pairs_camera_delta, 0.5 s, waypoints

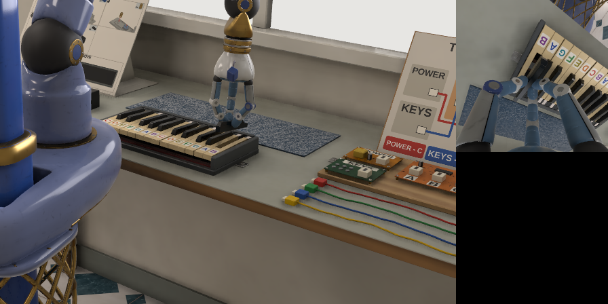R 2 -71 1655, -11 96 27, -83 -24 51, 4, tips 0 -16 146, 5 5 146, -6 5 145. Base. Camera 611, 5 -93 -35

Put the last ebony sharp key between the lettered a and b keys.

position x=+0 y=+6 z=+2 rotation rx=-0.2 ry=-0.1 rz=+0.2 grip=+14 thumb thumb_x=+0 thumb_y=+23 thumb_z=-14 index index_x=-24 index_y=-17 index_z=-22 middle middle_x=+24 middle_y=-16 middle_z=-21 | base forward=+0 left=+0 turn_left=+0.0
